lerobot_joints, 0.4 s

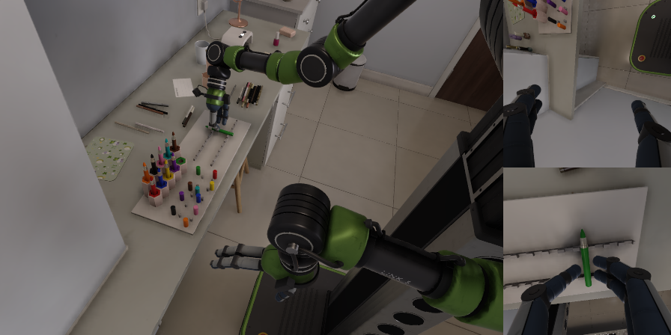R joints 19 22 54 32 -93 70, 529 -328 51, -9 -7 -99, -1 -100 7, 17, tips 0 -17 145, 12 17 147, -12 17 147. L joints 1 -42 140 0 -110 0, 246 221 206, 47 0 -88, -88 0 -47, 126, tips 0 75 145, 12 -74 147, -12 -74 147. Torso joints 740. Base. Camera 231 463 785, 13 -65 -75, -95 -31 11
{"right_j1.pos": 19.2, "right_j2.pos": 21.5, "right_j3.pos": 54.5, "right_j4.pos": 32.5, "right_j5.pos": -93.1, "right_j6.pos": 70.2, "right_grip.pos": 13, "right_thumb_x.pos": 0.0, "right_thumb_y.pos": -17.2, "right_thumb_z.pos": 145.5, "right_index_x.pos": 11.5, "right_index_y.pos": 16.9, "right_index_z.pos": 146.7, "right_middle_x.pos": -11.5, "right_middle_y.pos": 16.7, "right_middle_z.pos": 147.1, "left_j1.pos": 0.5, "left_j2.pos": -41.8, "left_j3.pos": 139.7, "left_j4.pos": 0.0, "left_j5.pos": -109.8, "left_j6.pos": -0.5, "left_grip.pos": 100, "left_thumb_x.pos": 0.0, "left_thumb_y.pos": 75.2, "left_thumb_z.pos": 145.4, "left_index_x.pos": 11.5, "left_index_y.pos": -74.1, "left_index_z.pos": 146.5, "left_middle_x.pos": -11.5, "left_middle_y.pos": -74.1, "left_middle_z.pos": 146.5, "t1.pos": 740.2, "forward.pos": 0.0, "left.pos": 0.0, "turn_left.pos": 0.0}

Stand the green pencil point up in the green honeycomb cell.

{"right_j1.pos": 19.0, "right_j2.pos": 23.8, "right_j3.pos": 47.1, "right_j4.pos": 32.0, "right_j5.pos": -88.8, "right_j6.pos": 67.9, "right_grip.pos": 13, "right_thumb_x.pos": 0.0, "right_thumb_y.pos": -16.3, "right_thumb_z.pos": 145.4, "right_index_x.pos": 11.5, "right_index_y.pos": 15.9, "right_index_z.pos": 146.7, "right_middle_x.pos": -11.5, "right_middle_y.pos": 15.9, "right_middle_z.pos": 146.9, "left_j1.pos": 0.6, "left_j2.pos": -41.8, "left_j3.pos": 139.7, "left_j4.pos": 0.0, "left_j5.pos": -109.8, "left_j6.pos": -0.5, "left_grip.pos": 100, "left_thumb_x.pos": 0.0, "left_thumb_y.pos": 75.2, "left_thumb_z.pos": 145.4, "left_index_x.pos": 11.5, "left_index_y.pos": -74.1, "left_index_z.pos": 146.5, "left_middle_x.pos": -11.5, "left_middle_y.pos": -74.1, "left_middle_z.pos": 146.5, "t1.pos": 740.2, "forward.pos": 0.1, "left.pos": 0.0, "turn_left.pos": 0.0}
